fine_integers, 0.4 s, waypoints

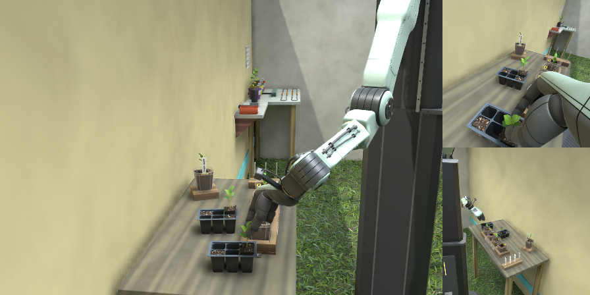R 563 -261 128, 25 -40 -88, -84 -54 0, 6, tips 20 38 148, 21 74 150, 8 52 88, -13 48 78. Base. Camera 1457 215 633, -82 -51 -27, -52 85 -3
56258,-26145,12790,24887,-13592,6231,568,1961,3815,14818,2101,7358,14983,802,5226,8775,-1349,4844,7773,0,0,0

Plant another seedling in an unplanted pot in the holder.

56480,-26594,11764,24926,-13642,6288,639,1960,3765,14869,2057,7391,14990,804,5261,8934,-1349,4836,8035,-1,0,2
